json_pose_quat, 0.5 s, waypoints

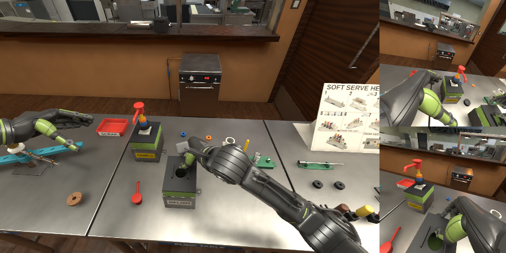R 406 99 1000, 0 52 -86, 99 14 8, 15, tips 15 25 124, 15 66 125, 6 45 63, -10 43 56, -22 42 51. L 363 375 1115, 25 -73 -64, -94 -33 0, 96, tips 15 12 123, 21 -106 124, 4 -106 125, -13 -107 122, -28 -104 102. Base. Head 11 43. Camera 103 18 1435, 72 13 -68, 18 -98 0
{"right": {"position": [0.406, 0.099, 1.000], "rotation": [0.176, -0.622, -0.736, -0.204], "gripper": 0.015, "thumb": [0.015, 0.025, 0.124], "index": [0.015, 0.066, 0.125], "middle": [0.006, 0.045, 0.063], "ring": [-0.010, 0.043, 0.056], "little": [-0.022, 0.042, 0.051]}, "left": {"position": [0.363, 0.375, 1.115], "rotation": [0.247, 0.737, -0.525, 0.346], "gripper": 0.096, "thumb": [0.015, 0.012, 0.123], "index": [0.021, -0.106, 0.124], "middle": [0.004, -0.106, 0.125], "ring": [-0.013, -0.107, 0.122], "little": [-0.028, -0.104, 0.102]}, "base": [0.000, 0.000, 0.000], "head": [0.184, 0.746]}

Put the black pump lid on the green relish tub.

{"right": {"position": [0.407, 0.102, 0.992], "rotation": [0.200, -0.630, -0.730, -0.174], "gripper": 0.000, "thumb": [0.016, 0.036, 0.121], "index": [0.017, 0.055, 0.122], "middle": [0.006, 0.044, 0.063], "little": [-0.021, 0.042, 0.051]}, "left": {"position": [0.363, 0.374, 1.115], "rotation": [0.246, 0.741, -0.519, 0.348]}, "base": [0.000, 0.001, 0.000]}
